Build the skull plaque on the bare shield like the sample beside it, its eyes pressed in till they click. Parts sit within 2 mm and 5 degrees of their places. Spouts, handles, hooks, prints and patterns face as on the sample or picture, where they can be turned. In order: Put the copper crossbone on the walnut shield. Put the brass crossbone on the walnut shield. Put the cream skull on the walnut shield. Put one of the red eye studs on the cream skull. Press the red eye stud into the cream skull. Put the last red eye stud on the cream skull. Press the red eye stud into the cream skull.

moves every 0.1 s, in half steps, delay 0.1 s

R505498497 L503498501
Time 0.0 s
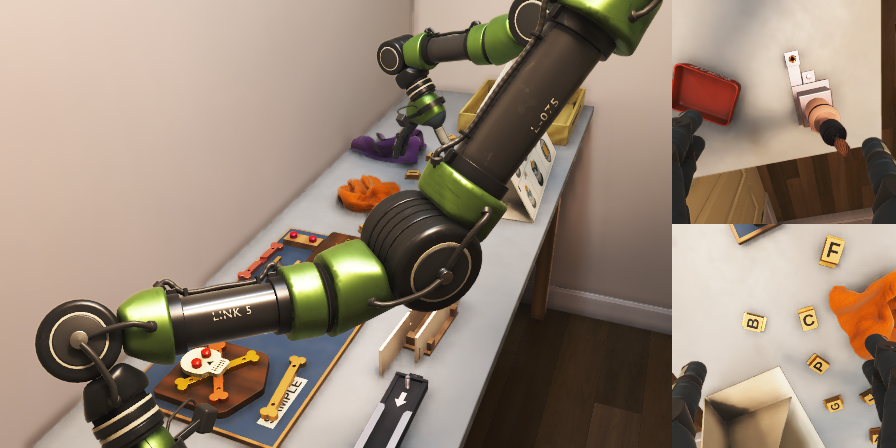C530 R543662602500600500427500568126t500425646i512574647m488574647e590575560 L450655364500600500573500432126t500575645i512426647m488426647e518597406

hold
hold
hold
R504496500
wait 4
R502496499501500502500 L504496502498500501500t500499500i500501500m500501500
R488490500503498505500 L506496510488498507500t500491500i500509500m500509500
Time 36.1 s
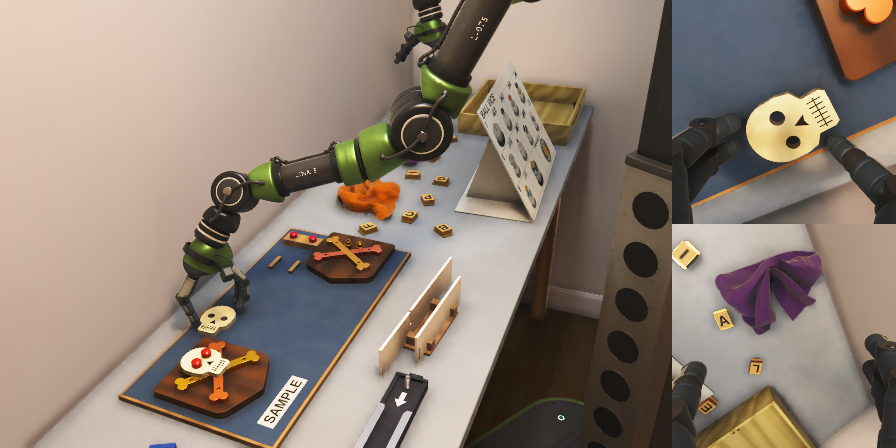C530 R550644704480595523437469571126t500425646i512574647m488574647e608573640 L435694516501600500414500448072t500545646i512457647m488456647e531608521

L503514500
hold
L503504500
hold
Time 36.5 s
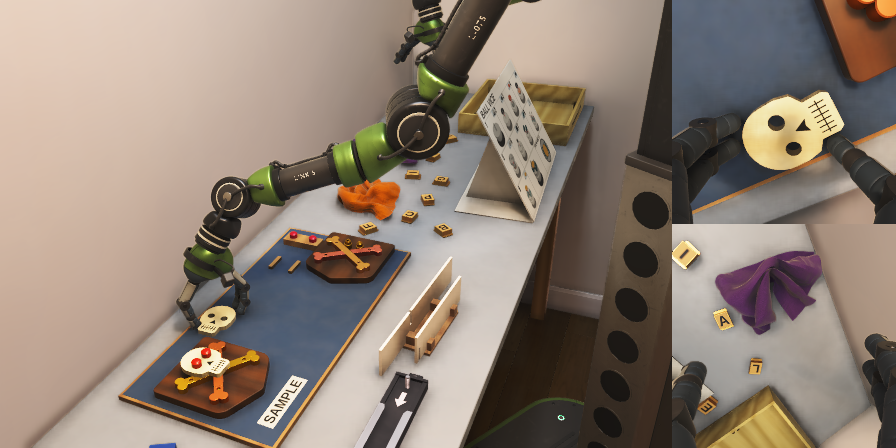C530 R550644704480595523437469571126t500425646i512574647m488574647e608573640 L435697516500600500414500448072t500545646i512456647m488456647e529607521

hold
Lt500496500i500504500m500504500
Lt500495500i500505500m500505500
hold
Lt500495500i500505500m500505500
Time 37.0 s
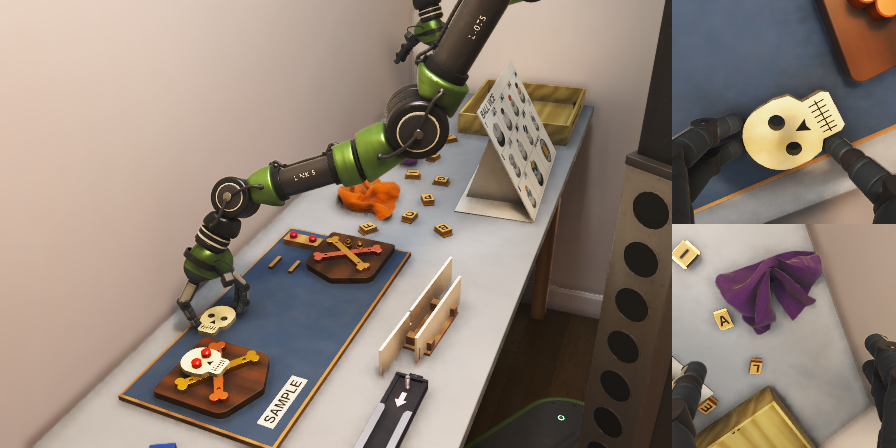C530 R550644704480595523437469571126t500425646i512574647m488574647e608573640 L435697516500600500414500448067t500542646i512458647m488459646e529607521

Lt500495500i500505500m500505500
Lt500495500i500505500m500505500
Lt500499500i500501500m500501500
Lt500496500i500503500m500503500
Lt500492499i500506500m500505500
Lt500490498i500507499m500507499
hold
Lt500491499i500509499m500509499
L503500497
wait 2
L503492497
L504482499
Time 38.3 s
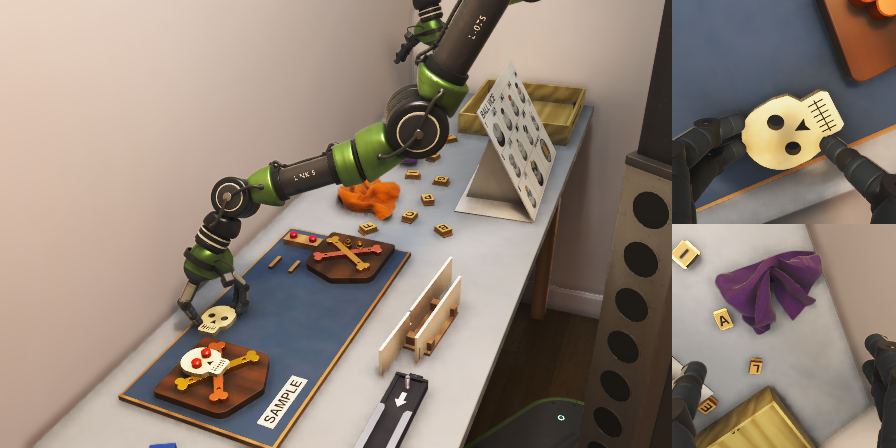C530 R550644705480595523437469571126t500425646i512574647m488574647e608573640 L435697516501600500414501448061t500538645i512460646m488462646e529607521

L506466500
L511452506
L532442522501502501500
L554436540
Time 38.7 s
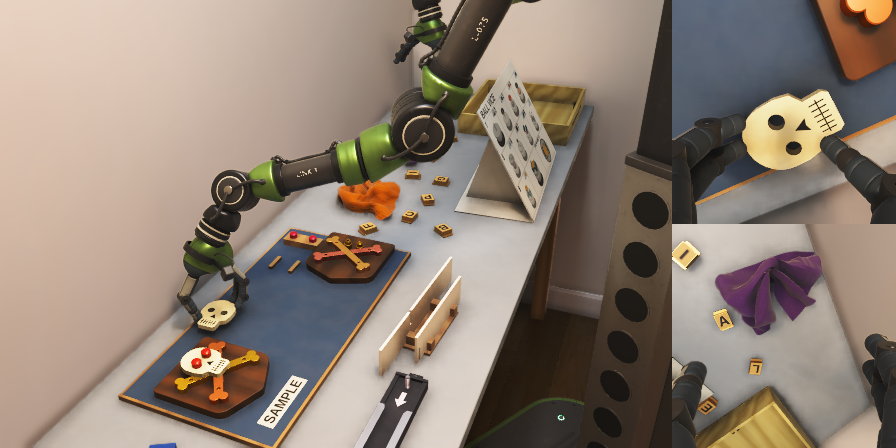C530 R550644704480595523437469571126t500425646i512574647m488574647e608573640 L435692516500600500414500448060t500539645i512461646m488462646e532608521

L580440559500504500500
L597448574
L605460583
L610472586500502500500
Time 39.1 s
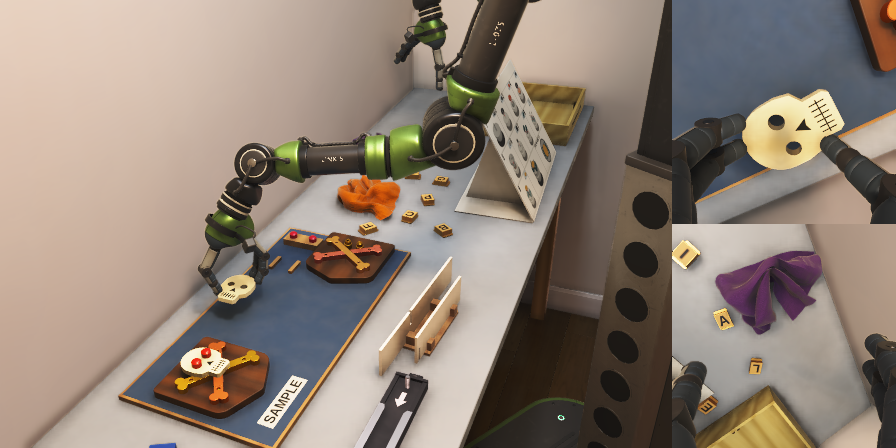C530 R550644705480595523437469571126t500425646i512574647m488574647e609573640 L447684525500600500414500450060t500539645i512461646m488462646e545613522

L613480589
L613484589501504499500
L613490589
L613494589501504499500
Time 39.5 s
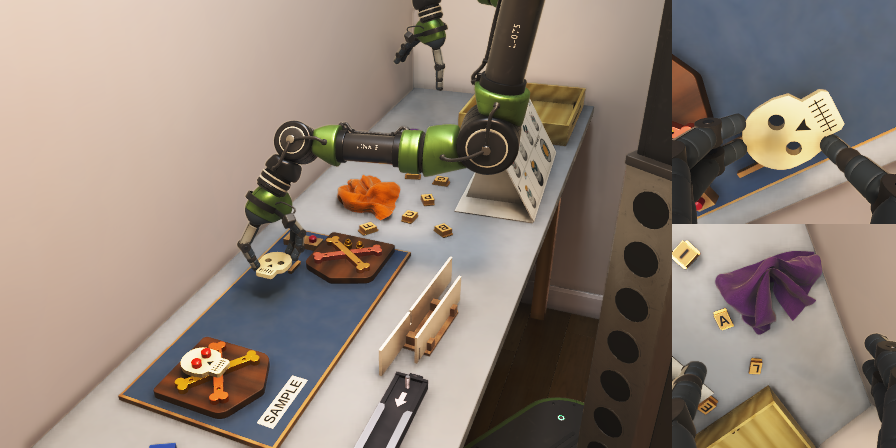C530 R550644705480595523437469571126t500425646i512574647m488574647e608573640 L464680539500600500413500451060t500539645i512461646m488462646e560616522

L615498587
L615500587501504499500
L615504587
L612510587
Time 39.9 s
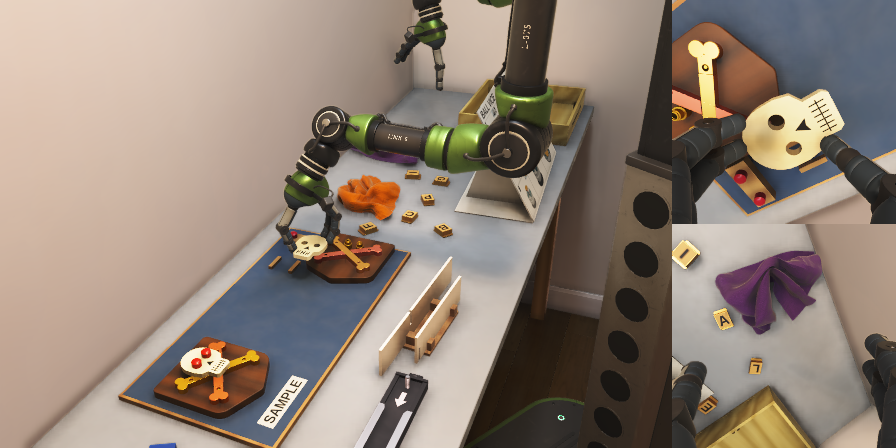C530 R550644705480595523437469571126t500425646i512574647m488574647e608573640 L481680553500600500412500452060t500539645i512461646m488462646e571616519

L603514581501502499500
L592518572
L569520553501502499500
L547522536
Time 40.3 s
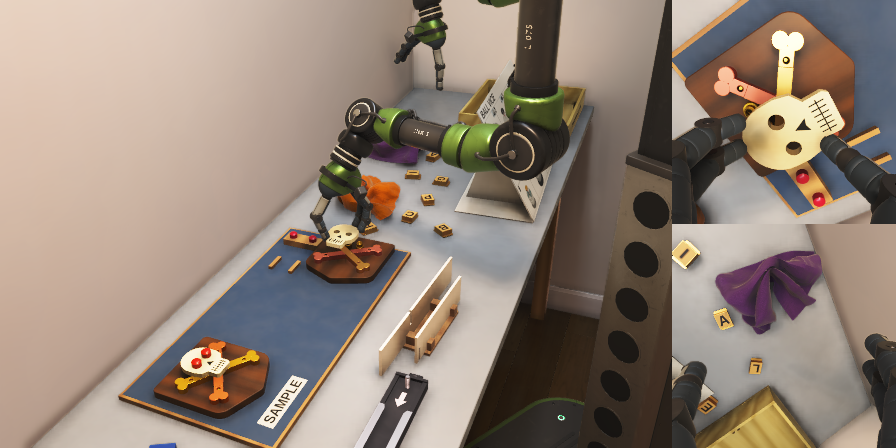C530 R550644705480595523437469571126t500425646i512574647m488574647e608573640 L497682566500600500412500453060t500539645i512461646m488462646e575616515

L526518519
L512516507
L506508503500502500500
hold
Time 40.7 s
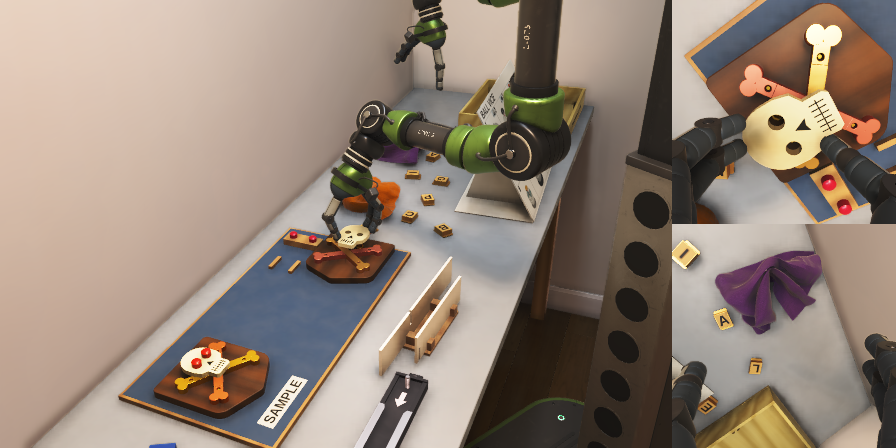C530 R550644705480595523437469571126t500425646i512574647m488574647e608573640 L501685569500600500411501454060t500539645i512461646m488462646e575616514

hold
hold
L500504500
L499508499499498499500
L499512499
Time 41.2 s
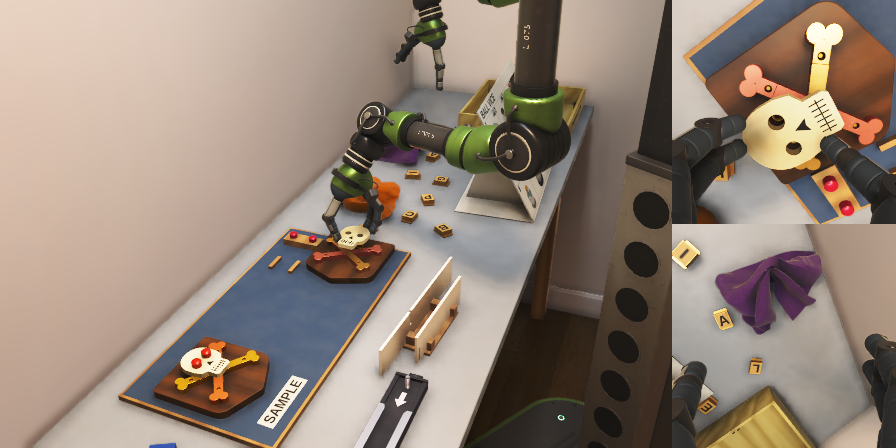C530 R550644705480595523437469571126t500425646i512574647m488574647e608573640 L501686569500600500411500455060t500539645i512461646m488462646e575616514

L499512499
L501512499
L501514499
L501512499
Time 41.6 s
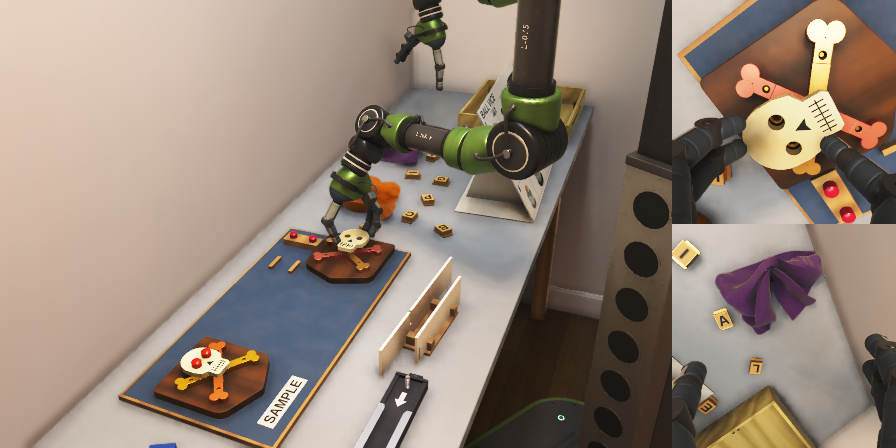C530 R550644705480595523437469571126t500425646i512574647m488574647e608573640 L501688569501600500411501454060t500539645i512461646m488462646e574616515

L501510499
L501508499
hold
hold
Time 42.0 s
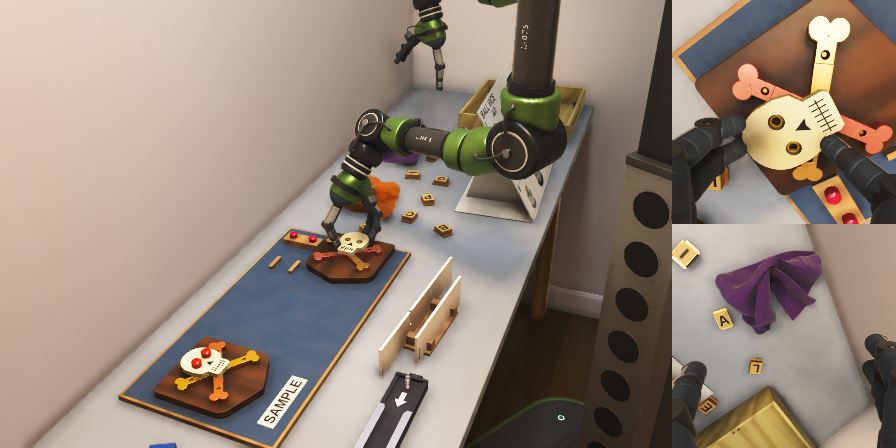C530 R550644705480595523437469571126t500425646i512574647m488574647e608573640 L501690569501600500411501454060t500539645i512461646m488462646e574616516

hold
Lt500493500i500506500m500506500
Lt500498500i500502500m500502500
L501498499t500501500i500499500m500499500
L501496499t500502500i500498500m500498500
L501488499t500503500i500497500m500497500
L501478499t500503500i500497500m500497500
L501468499i500498500m500497500
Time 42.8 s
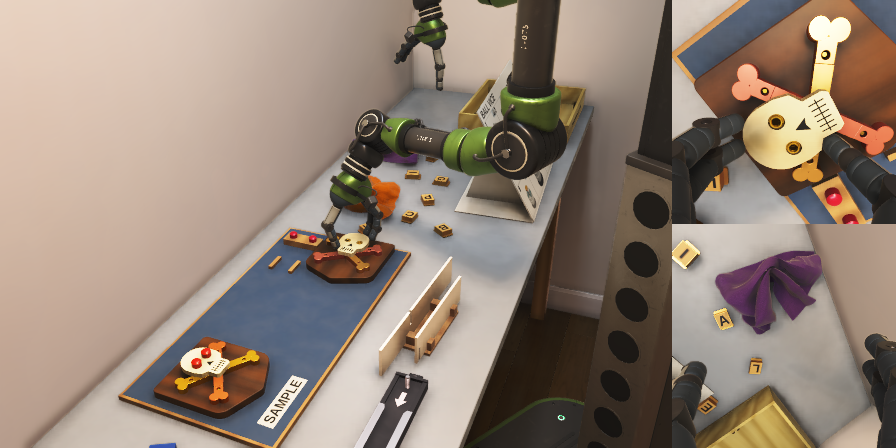C530 R550644705480595523437469571126t500425646i512574647m488574647e608573640 L501690569501600500411501454065t500541645i512459647m488460647e574616516

L501462499
L501464499t500501500
L501470499
hold
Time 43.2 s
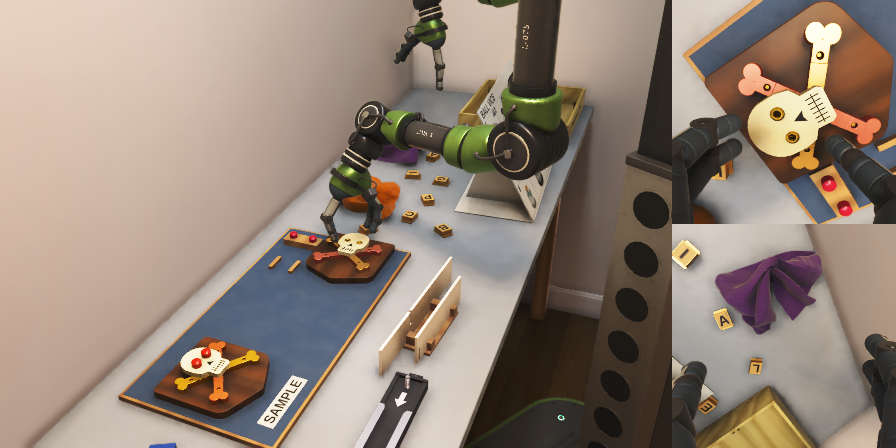C530 R550644705480595523437469571126t500425646i512574647m488574647e608573640 L501685569501600500411501454069t500544645i512457647m488458647e574616515

hold
hold
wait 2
Lt500505501i500495501m500495501
Lt500515502i500485502m500485502
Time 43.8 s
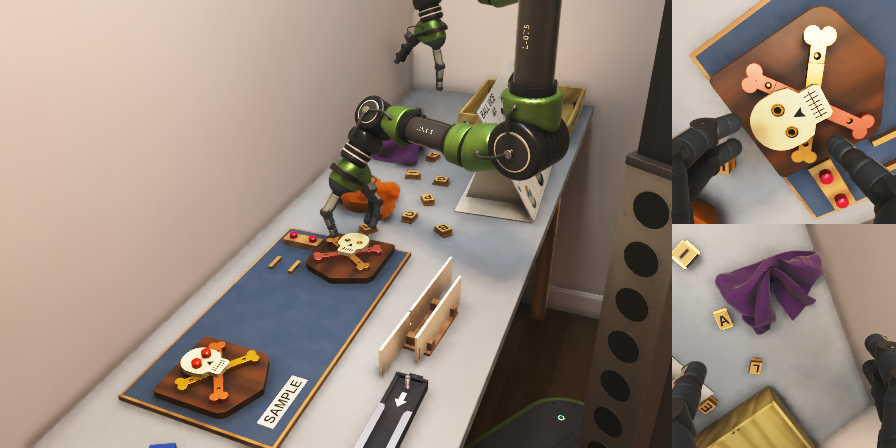C530 R550644705480595523437469571126t500425646i512574647m488574647e608573640 L501683569501600500411501454070t500544645i512457647m488457647e575616515

Lt500521502i500476501m500480502
Lt500525499i500475499m500475499
Lt500518498i500483498m500482498
hold
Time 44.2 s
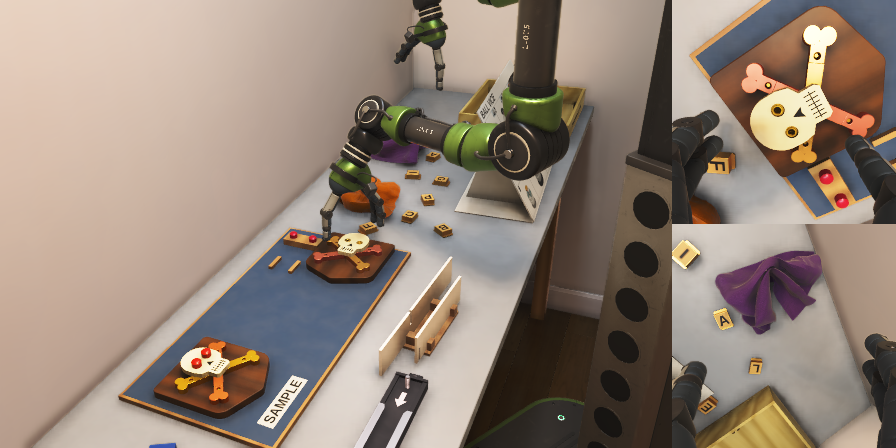C530 R550644705480595523437469571126t500425646i512574647m488574647e608573640 L501683569501600500411501454113t500565647i512434648m488437649e575616515

Lt500503499
hold
L500498500499498501500t500496500i500504500m500503500
L491498503499486501500t500488500i500511500m500511500
L480496508500470503500t500488500i500511500m500511500
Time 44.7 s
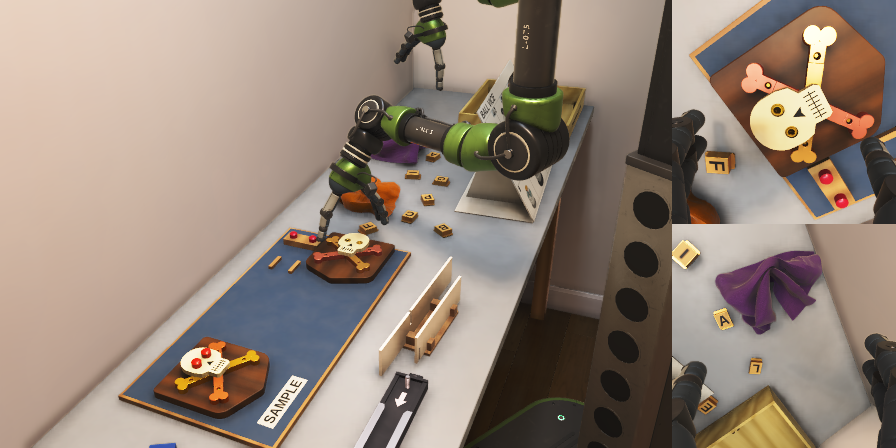C530 R550644705480595523437469571126t500425646i512574647m488574647e608573640 L501683569501600499412500453126t500572646i512429647m488429647e574616515

L463496516500448503500t500489499i500510499m500510499
L448494521498430504500t500489499i500510499m500510499
L438494525497416503500t500489500i500511500m500511500
L433494525497410503500t500488500i500512500m500512500
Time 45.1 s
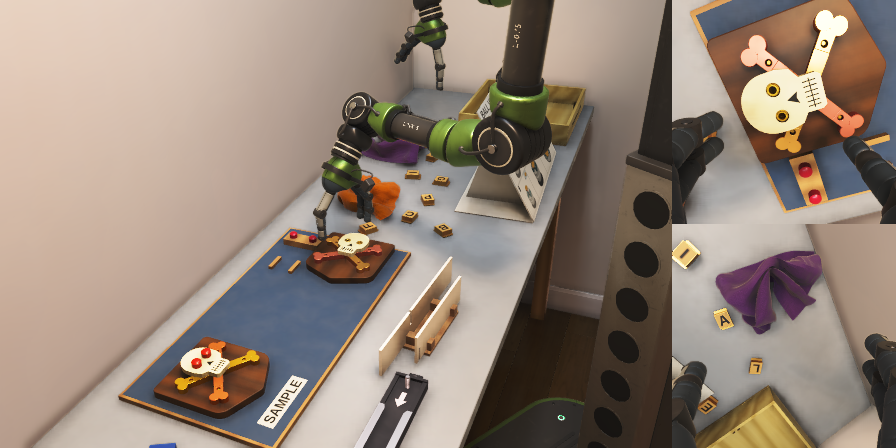C530 R551644705480595523437469571126t500425646i512574647m488574647e608573640 L495683572500600499427499431096t500557645i512444647m488444647e569616521

L431496526496408501500t500487497i500512498m500512499
L433500525494408503500t500488493i500512494m500512494
L441510522494414503500t500487486i500513487m500512488
L453518517496424501500t500488487i500512486m500512486
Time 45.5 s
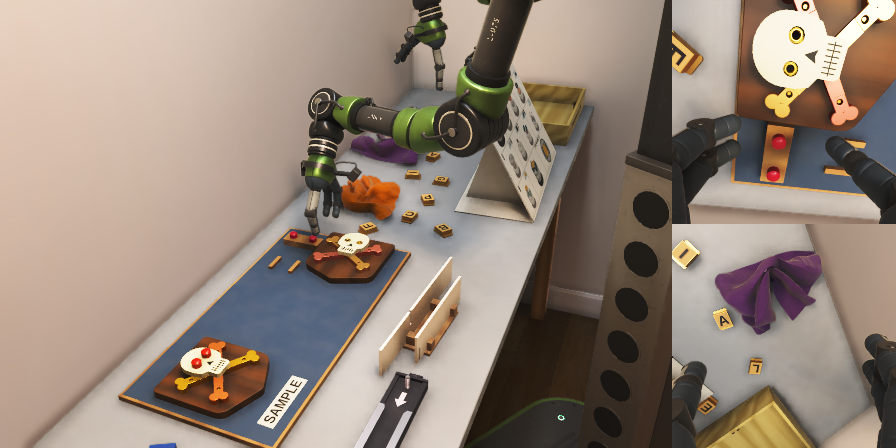C530 R550644705480595523437469571126t500425646i512574647m488574647e608573640 L484683576500600497469497405064t500541641i512460643m488459643e554614534

L469522510496442501500t500489491i500510490m500511490
L484518504497458500500t500489497i500510496m500510495
L496516501t500491499i500510499m500509498
L500512500500488500500t500489499i500512499m500512499
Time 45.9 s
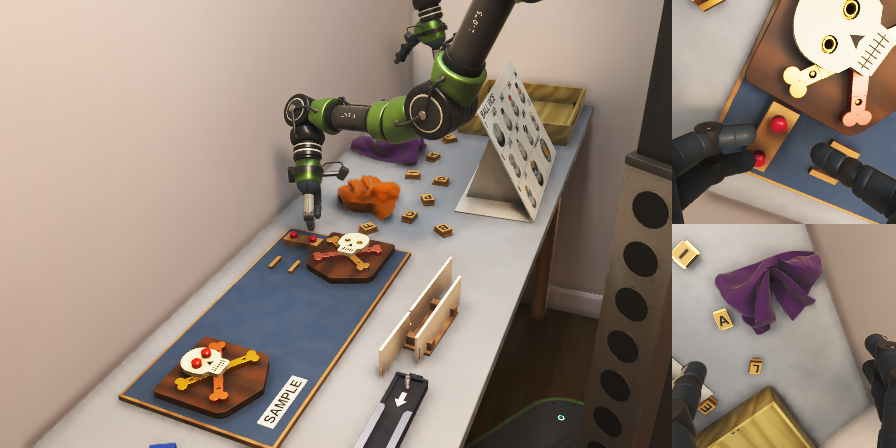C530 R550644705480595523437469571126t500425646i512574647m488574647e609574640 L479686578501600494500494400036t500527630i512474631m488473631e543609543

Lt500494497i500504498m500505498
Lt500497500i500502500m500502500
L503500500t500497498i500503499m500502499
Lt500490495i500509497m500508497
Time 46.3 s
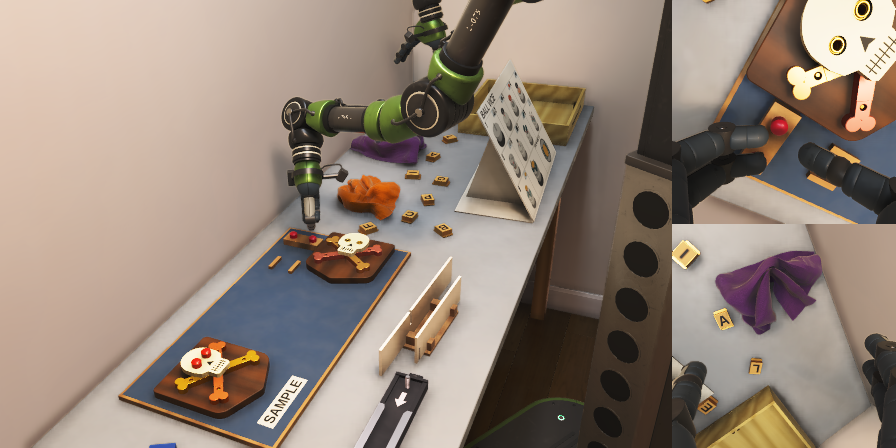C530 R550644705480595523437469571126t500425646i512574647m488574647e609574640 L479688578501600495503494400022t500519629i512480630m488480630e541608544

Lt500499500i500501500m500501500
Lt500494498i500504499m500505499
L501500499t500504504i500498502m500499502
L501508499
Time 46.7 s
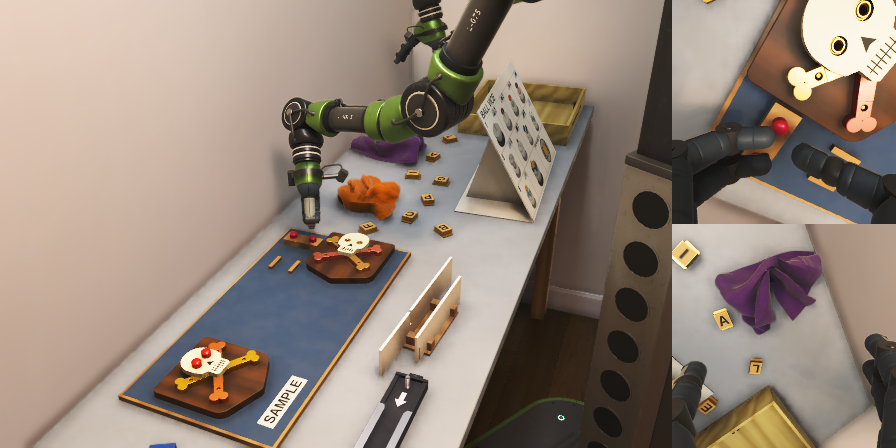C530 R550644705480595523437469571126t500425646i512574647m488574647e609574640 L479688578501600495503495400011t500513626i512485629m488485629e541608544

L503520500
L503528500501500501500
L503532500t500501500
L503530500
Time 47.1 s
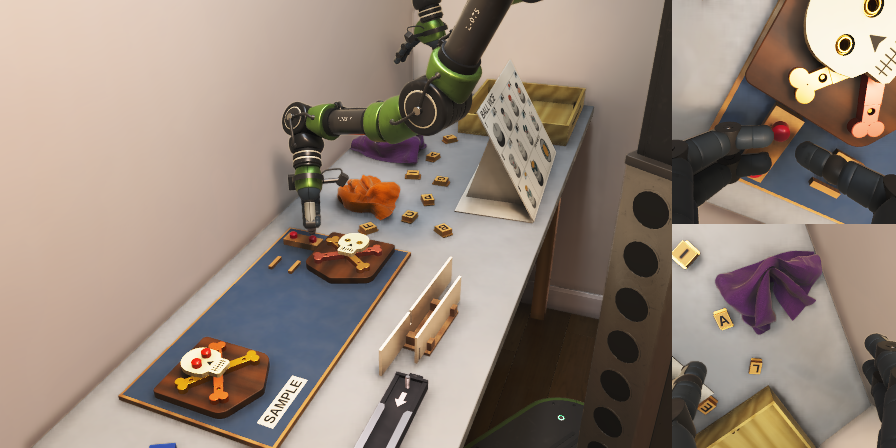C530 R550644705480595523437469571126t500425646i512574647m488574647e609574640 L479691578501600495503495400016t500517630i512484630m488484630e540607545

L501530499
L501524499
L501520499
L501514499
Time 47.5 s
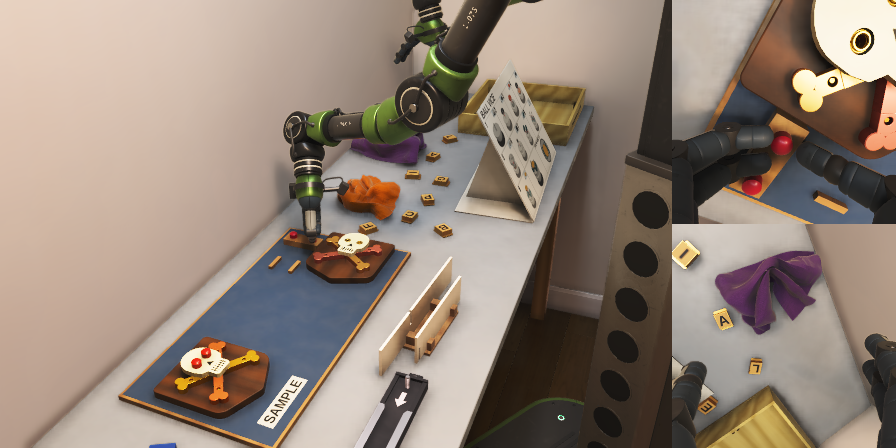C530 R550644705480595523437469571126t500425646i512574647m488574647e609574640 L479696578500600495503495400017t500518629i512484630m488484630e539606547

hold
L501504499
hold
Lt500496500i500504500m500504500
Lt500495500m500505500
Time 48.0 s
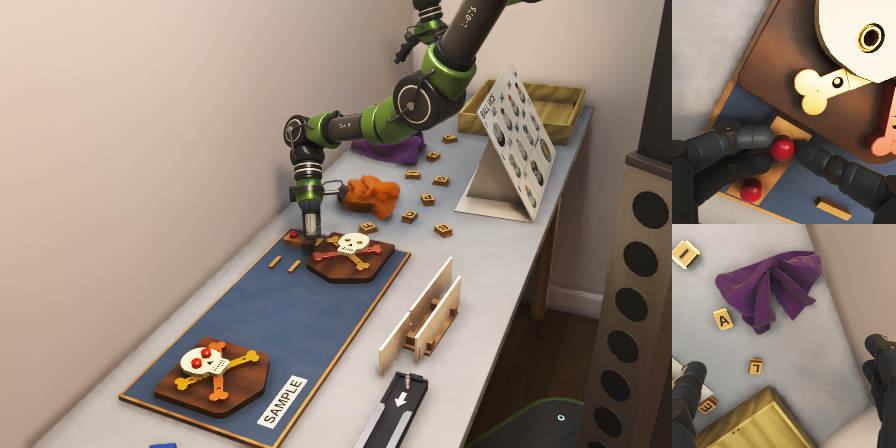C530 R550644705480595523437469571126t500425646i512574647m488574647e609574640 L479697578500600495503495400017t500518629i512484630m488484630e538606547

L504500499i500505500
Li500502500m500505500
Lt500501500i500499500m500505500
Lt500499499i500501499m500500499
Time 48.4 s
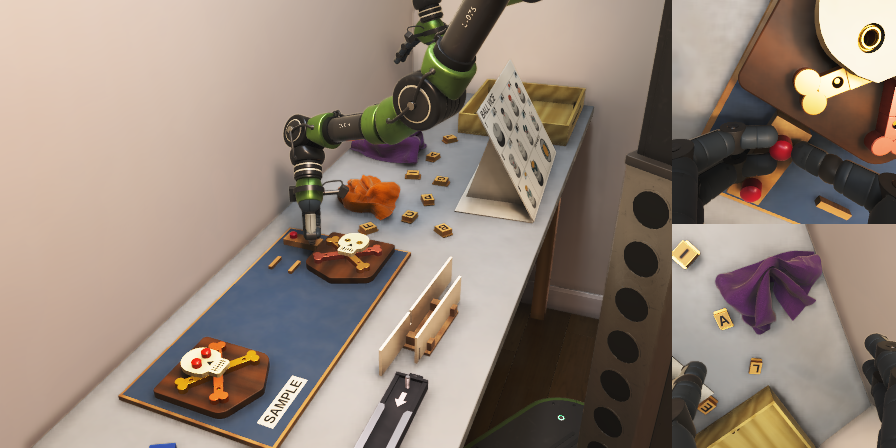C530 R550644705480595523437469571126t500425646i512574647m488574647e608574640 L479697578500600495503495400010t500514629i512487631m488488631e538606547

Lt500498499i500502499m500500499
hold
L503500497
hold
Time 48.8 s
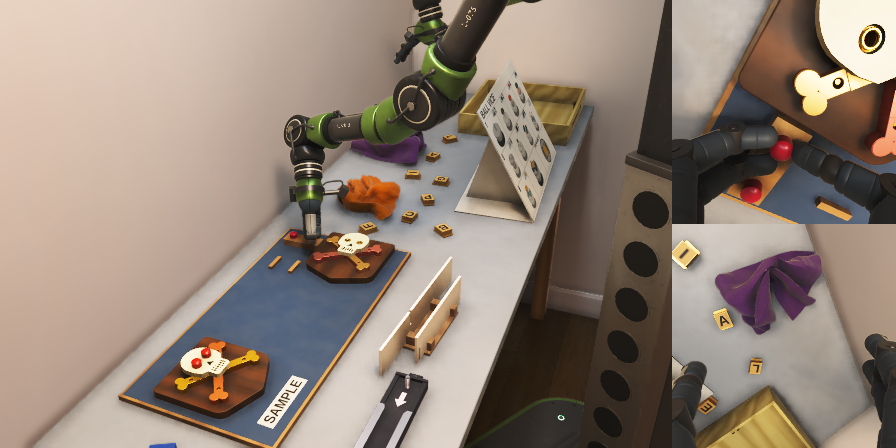C530 R550644705480595523437469571126t500425646i512574647m488574647e609574640 L479697578500600495503495400010t500514629i512487630m488488630e538606547

hold
L503492497
L503484497
L503470497
L504454499
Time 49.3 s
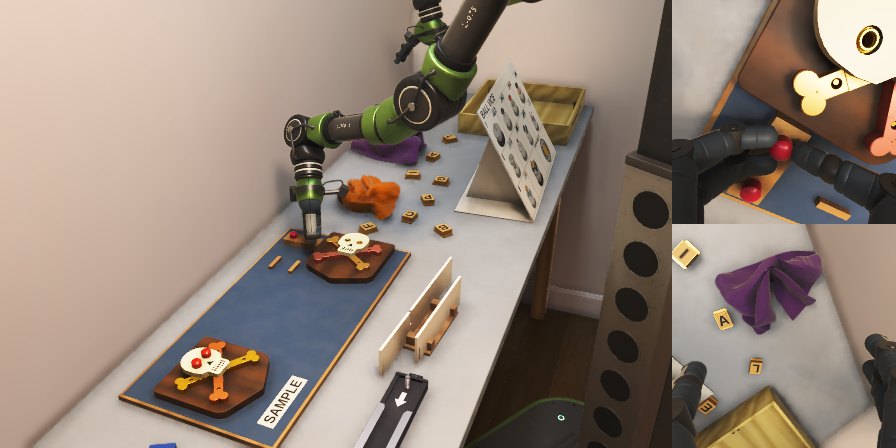C530 R550644705480595523437469571126t500425646i512574647m488574647e609574640 L479697578500600495503495400010t500514629i512487630m488488630e538606547

L516436493
L532424487501500501500
L560430471507504504500
L586446460511508509500
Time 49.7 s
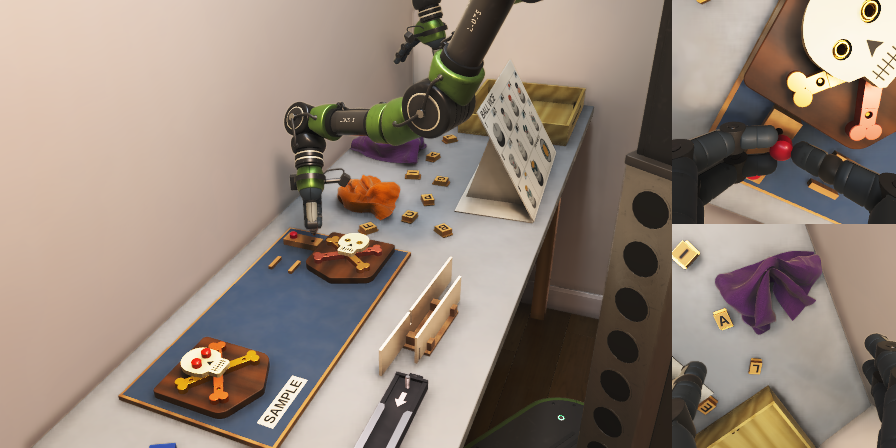C530 R550644705480595523437469571126t500425646i512574647m488574647e609574640 L480689578500600495503495400010t500514629i512487630m488488630e543609543

L596478454508506506500
L592506458504500502500
L566524468499496496500
L540530482496494493500
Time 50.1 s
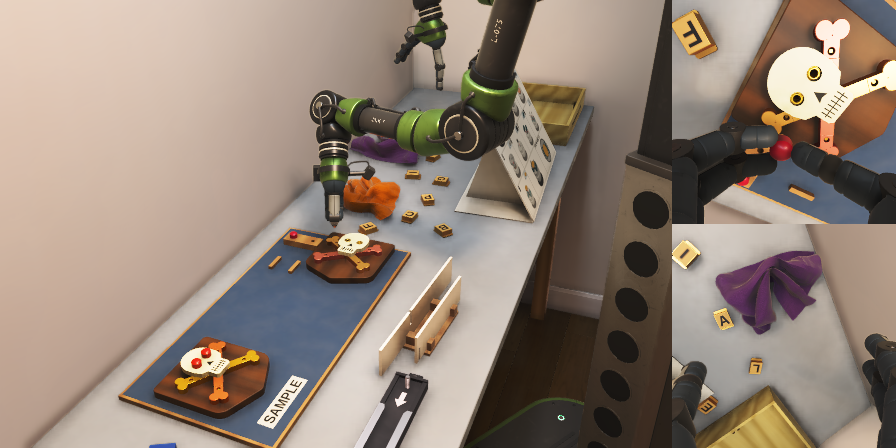C530 R551644704480595523437469571126t500425646i512574647m488574647e609574640 L493683572497600500501500400010t500514629i512487630m488488630e558615531

L519526491
L509520497
hold
L503504497
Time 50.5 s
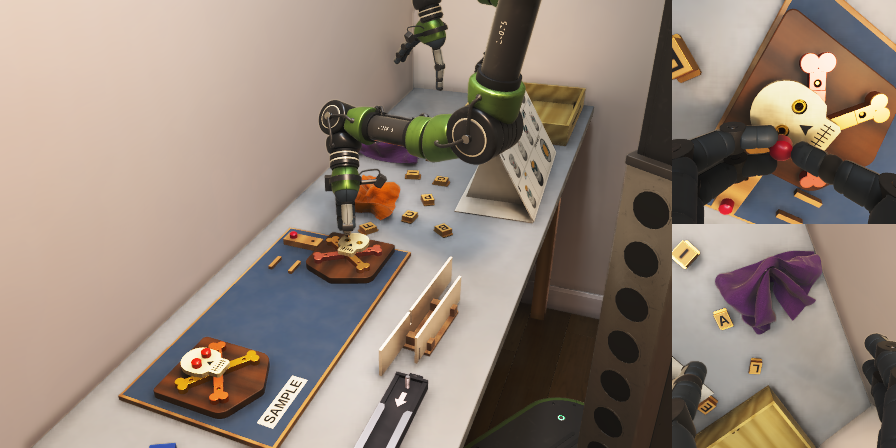C530 R550644705480595523437469571126t500425646i512574647m488574647e608573640 L498687570500600498503498400010t500514629i512487630m488488630e559615530

L503500497
hold
hold
hold
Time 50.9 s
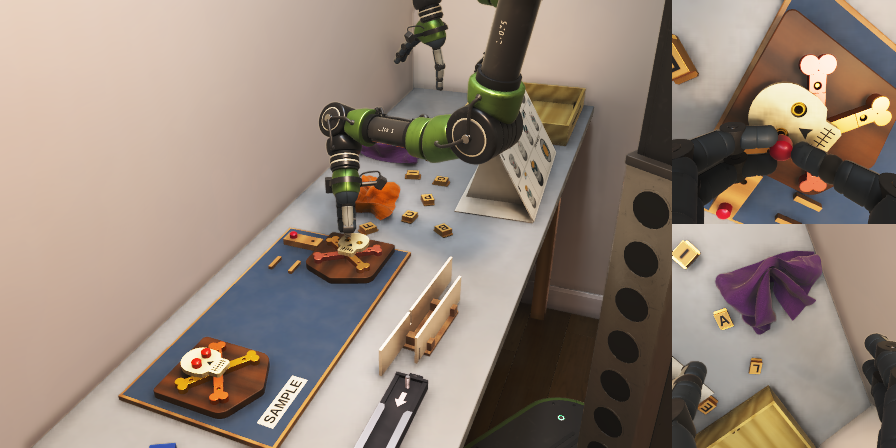C530 R550644704480595523437469571126t500425646i512574647m488574647e608574640 L498688569500600498503498400010t500514629i512487630m488488630e559615530

L500500500
L500500500499500499500
L500502500
L501502499
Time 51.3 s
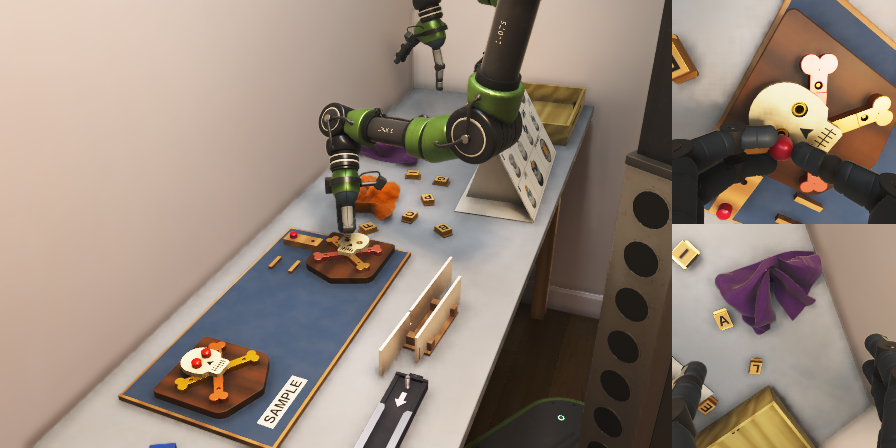C530 R550644705480595523437469571126t500425646i512574647m488574647e608573640 L498688570500600498503498400010t500514629i512487630m488488630e559615530

L501504499
L501504499
L501506499
L501506499
